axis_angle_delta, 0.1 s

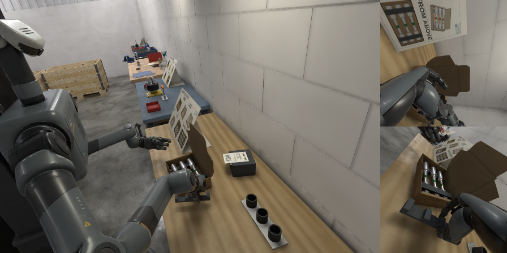R 476 -159 878, 13 -5 -99, 60 80 4, 9, tips 16 28 123, 25 62 124, 6 44 66, -13 41 58. L 436 132 998, 16 -92 34, -89 1 46, 23, tips 16 -19 124, 26 -73 125, 6 -44 74, -13 -40 66. Base. Camera 273 -745 1548, 30 83 -48, 91 -40 -13

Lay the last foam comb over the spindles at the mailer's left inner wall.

right position: -2.6 -0.9 2.1; rotation: 0.41 0.61 -0.68 11.8; gripper: 0.0; thumb: 0.3 1.1 -0.3; index: -0.1 -1.2 -0.4; middle: 0.0 0.1 -0.2; ring: 0.0 0.0 -0.1
left position: 1.1 -3.2 1.3; rotation: 0.44 0.21 0.87 0.2; gripper: 2.3; thumb: 0.0 0.0 0.0; index: 0.0 0.0 0.0; middle: 0.0 0.0 0.0; ring: 0.0 0.0 0.0
base: 0.0 0.0 0.0
